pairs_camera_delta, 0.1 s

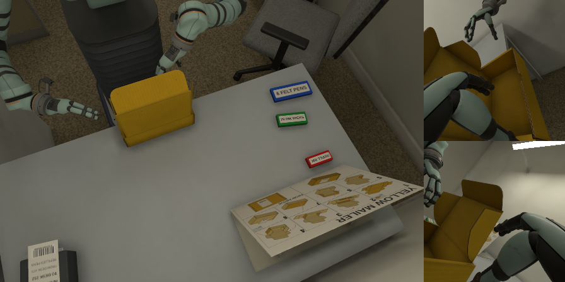R -360 -78 899, 73 32 60, 62 5 -78, 81, tips 12 -11 103, 17 87 105, 4 90 106. L -137 -215 969, -7 38 92, 66 -68 33, 81, tips 13 10 103, 18 -89 104, 3 -89 105. Base. Camera 1760, 6 -37 -93

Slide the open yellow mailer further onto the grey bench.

R: position x=+0 y=+3 z=+7 rotation rx=+4.6 ry=-1.0 rz=+4.5 thumb thumb_x=+0 thumb_y=+0 thumb_z=+0 index index_x=+0 index_y=+1 index_z=+0 middle middle_x=-1 middle_y=+0 middle_z=+0 | L: position x=+6 y=-5 z=+5 rotation rx=+1.4 ry=-6.5 rz=-5.4 thumb thumb_x=+0 thumb_y=+0 thumb_z=+0 index index_x=+0 index_y=-1 index_z=+0 middle middle_x=+0 middle_y=+0 middle_z=+0 | base forward=+0 left=+0 turn_left=+0.0
